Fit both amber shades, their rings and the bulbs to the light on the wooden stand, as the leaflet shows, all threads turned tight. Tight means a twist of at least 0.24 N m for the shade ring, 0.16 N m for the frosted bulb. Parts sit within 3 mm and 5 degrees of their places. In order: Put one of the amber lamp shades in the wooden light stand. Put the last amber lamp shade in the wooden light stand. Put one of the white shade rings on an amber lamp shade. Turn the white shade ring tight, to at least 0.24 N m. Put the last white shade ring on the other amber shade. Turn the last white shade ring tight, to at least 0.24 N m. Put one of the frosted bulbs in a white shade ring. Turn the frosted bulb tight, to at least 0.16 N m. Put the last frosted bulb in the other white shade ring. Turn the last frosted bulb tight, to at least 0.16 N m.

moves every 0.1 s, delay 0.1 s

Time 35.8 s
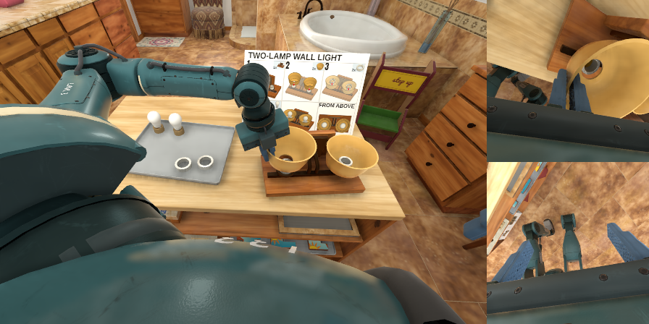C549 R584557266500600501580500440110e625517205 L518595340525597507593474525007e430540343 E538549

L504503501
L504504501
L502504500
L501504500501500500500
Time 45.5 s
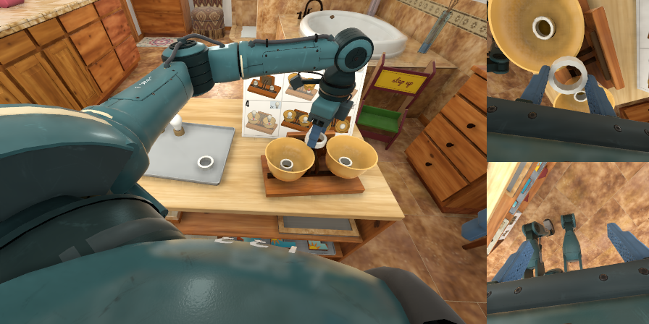C549 R584558266500600501580500440110e625517205 L556587349499600500559501581053e482537345 E538549

L552510496
L542514497
L529525499500500499500
L519530500
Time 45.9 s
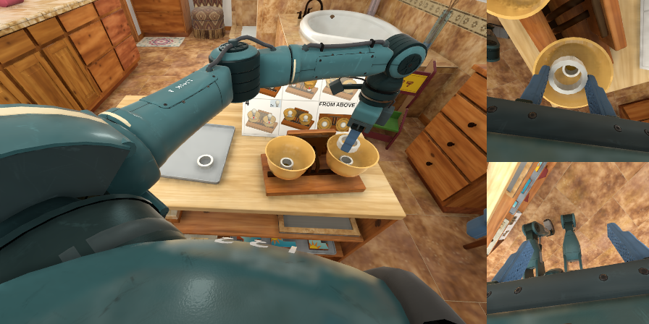C549 R584556266500600501580500440110e625516205 L575593347499600500559501581053e500537337 E538549

L509529501
L503523501
L500513502
L500505501
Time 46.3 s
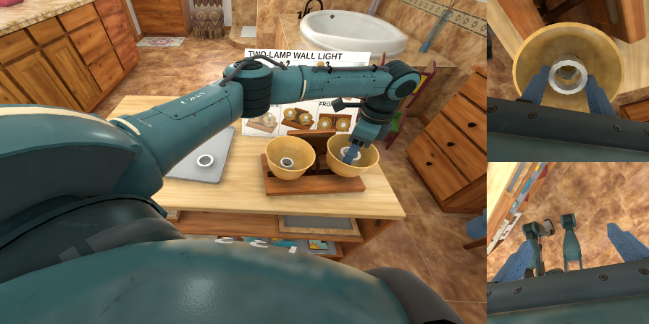C549 R584556266500600501580500440110e625516205 L576601347499600500559500581053e503542334 E538549

hold
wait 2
L499502500
L499504500500498500500
L499506500500493499500
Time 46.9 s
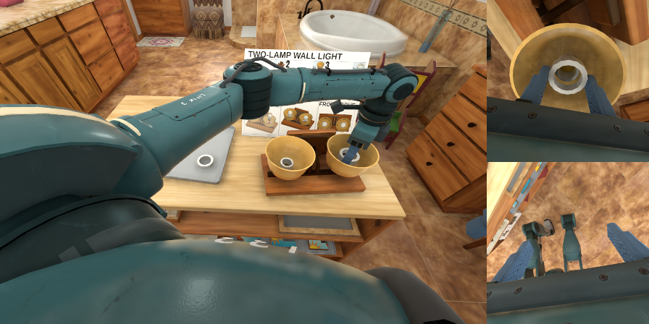C549 R584556266500600501580500440110e625516205 L576602347499600500558500581053e502543335 E538549

L500506500500487499500
L500505500500484500500
L500504500500483500500
L500505500500483500500
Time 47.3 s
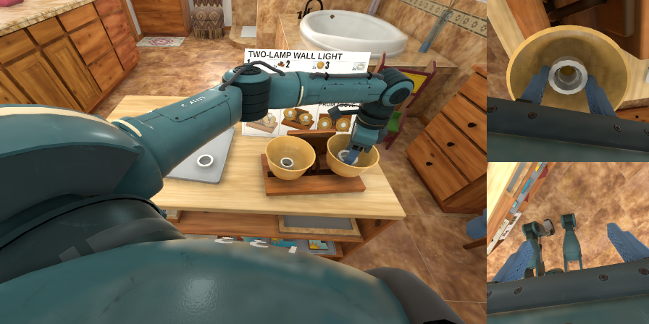C549 R584556266500600501580500440110e625516205 L576604347500600500540500592053e502545335 E538549

L500506500500485500500
L500506500500491500500
L500505500
L500505500
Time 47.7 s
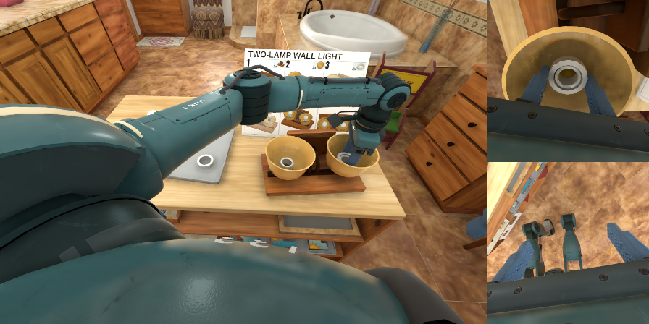C549 R584556266500600501580500440110e625516205 L576606347500600500526500596053e502546334 E538549

L500505500
hold
L500500500
hold
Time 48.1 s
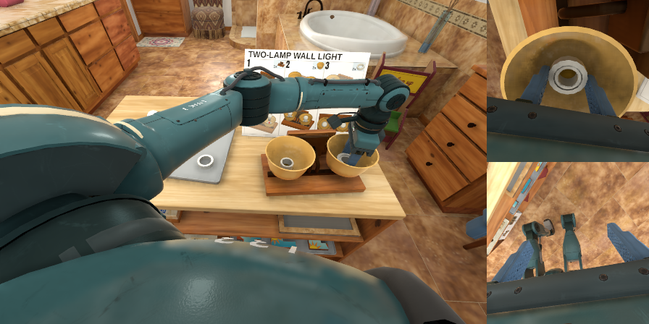C549 R584556266500600501580500440110e625516205 L576607347500600500526500596053e502546334 E538549

hold
hold
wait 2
L499500500500504500505
L499501500500522500500
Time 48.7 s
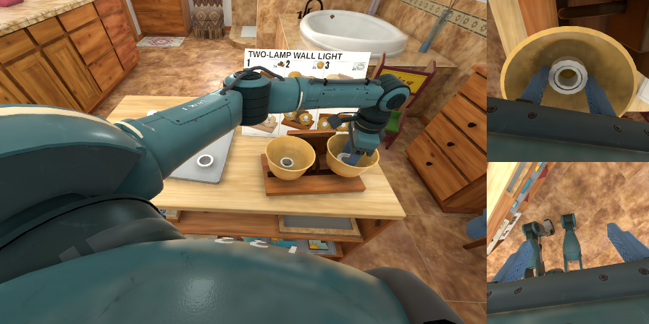C549 R584556266500600501580500440110e625516205 L576607347500600500528500596053e502546334 E538549

L499501500500542501500
L499501500500554501500
L499501501500556501500e500496500
L500501501500556500500
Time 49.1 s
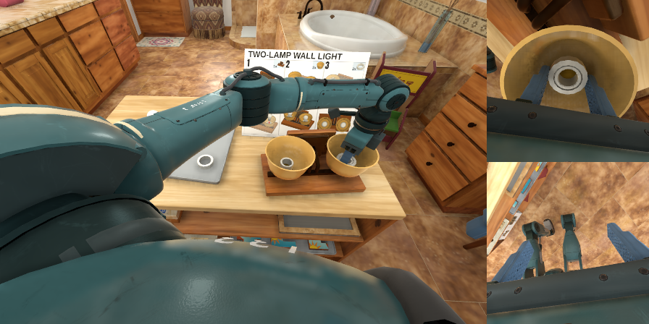C549 R584556266500600501580500440110e625516205 L576607347500600500583500556053e502546334 E538549

L500501501500556500500
L500501501501557500500
L500501501501556500500
L500501501501556500500e501495501
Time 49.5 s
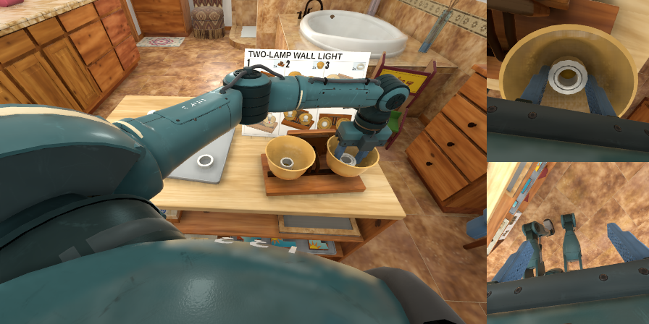C549 R584556266500600501580500440110e625516205 L576607347500600500598500479053e502546334 E538549

L500501501500556501500
L500501501501557501500
L500501501501557500500
L500501501501556500500
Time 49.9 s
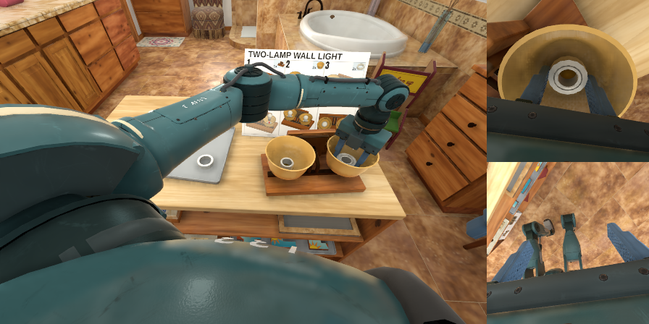C549 R584556266500600501580500440110e625516205 L576607347500600500552500415053e502545335 E538549

L500501500501556501500e501498499
L500501500501556500500
L501501500501556500500
L500501500501556500500
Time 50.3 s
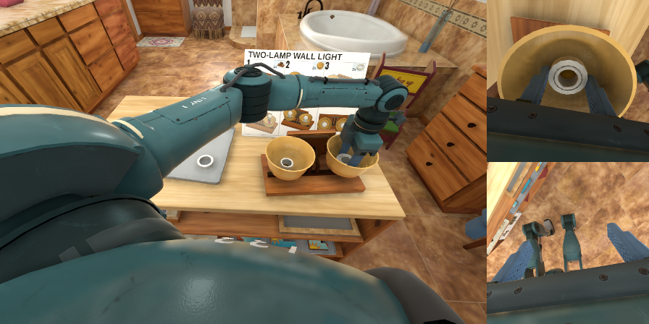C549 R584556266500600501580500440110e625516205 L576607347500600499475499403053e502545335 E538549

L500501500501557500500e501495501
L500501500501557500500
L500501500501557500500
L500501500501556500500
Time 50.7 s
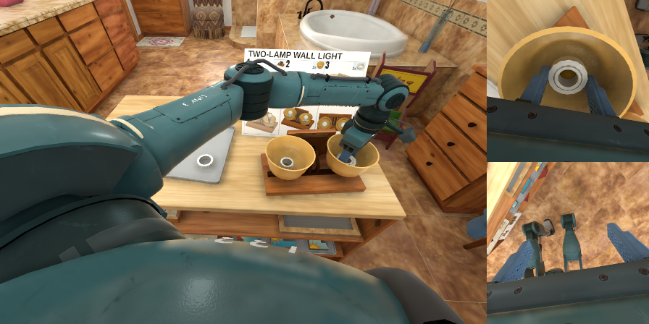C549 R584556266500600501580500440110e625516205 L576607347500600500413499451053e502543335 E538549

L500501500501556500500
L500501500500556500500
L500501499500556500500e499498500
L500501499500556500500
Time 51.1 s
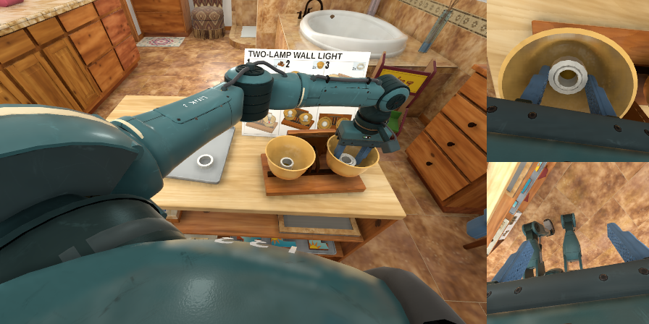C549 R584556266500600501580500440110e625516205 L576607347500600500404500529053e503544334 E538549

L500501499500557500500
L500501500500557500500
L500501500500553500510e500498501
L499501500500533500509
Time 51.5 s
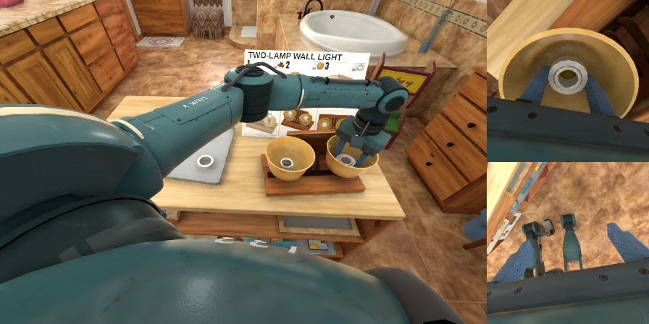C549 R584556266500600501580500440110e625516205 L576607347500600500460500592058e503543334 E538549

L499501500500508500500
L500499500500478500500
L501499500500455500500
L501500500500444500500
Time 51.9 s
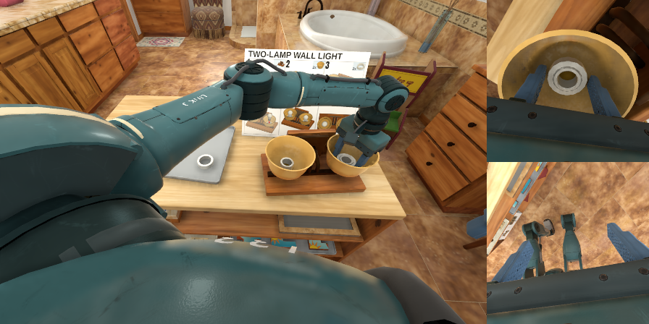C549 R584556266500600501580500440110e625516205 L576607347500600500428500570062e502543335 E538549

L500500500500443500500e499498500
L500500500500443499500
L500499500500443499500
L500500500499443500500
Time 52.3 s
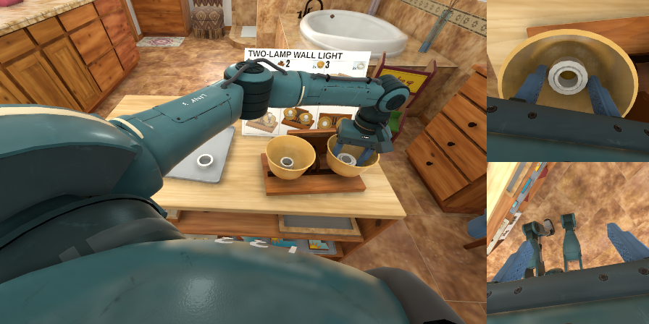C549 R584556266500600501580500440110e625516205 L576607347500600500400500506062e502543335 E538549

L500501500499443500500e501500499
L500501500500443500500
L500500500500444500500
L500500500500444500500
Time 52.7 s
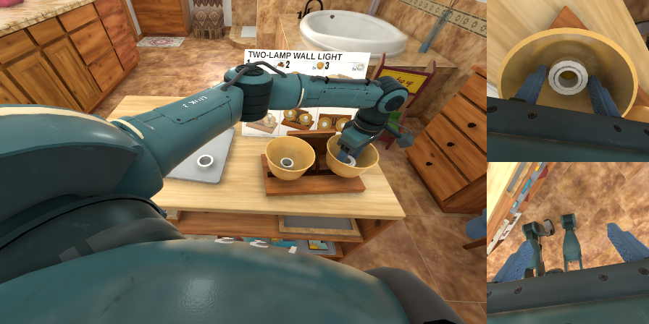C549 R584556266500600501580500440110e625516205 L576608347500600500427500431062e502544334 E538549

L500500500500443500500e500500500
L500500500500443500500
L500499500500443500500
L500500500500443500500
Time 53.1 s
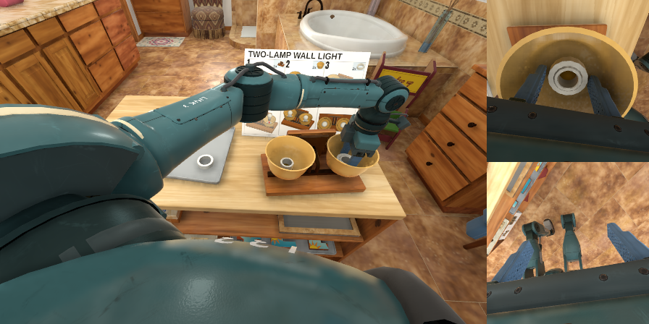C549 R584556266500600501580500440110e625516205 L576607347500600500500500400062e503545334 E538549

L500500500500443499500e499499501
L500500500500443499500
L500500500500443500500
L500500500499443500500
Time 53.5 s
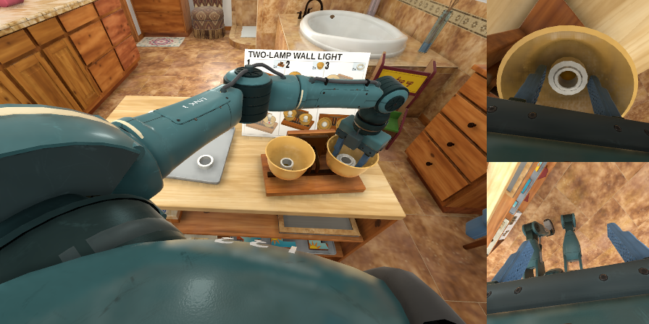C549 R584556266500600501580500440110e625516205 L576608347500600500573500432062e503545334 E538549

L500500500499443500500e498500500
L500500500500443499500
L500500500500444500500
L500500500500444500500
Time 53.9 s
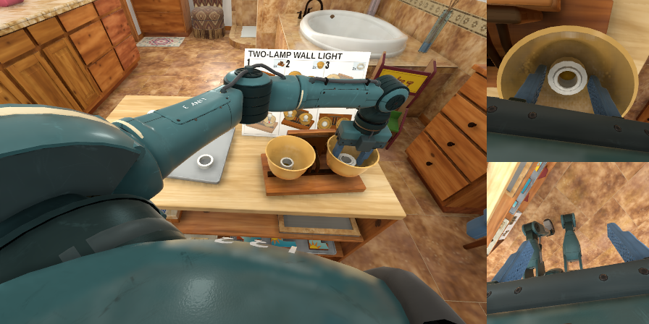C549 R584556266500600501580500440110e625516205 L576607347500600500600500507062e502545334 E538549

L500500500500443500500e500502499
L500500500500443500500
L500500500500443499500e499500501
L500501500500443499500
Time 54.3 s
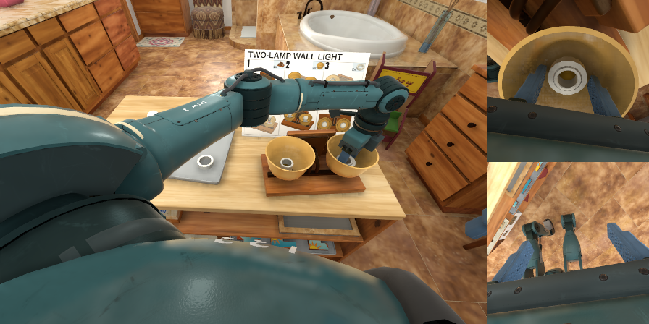C549 R584556266500600501580500440110e625516205 L576608347500600500563500577062e502547334 E538549

L500500500500447500500
L500500500500466500500
L500500500500486500500
hold
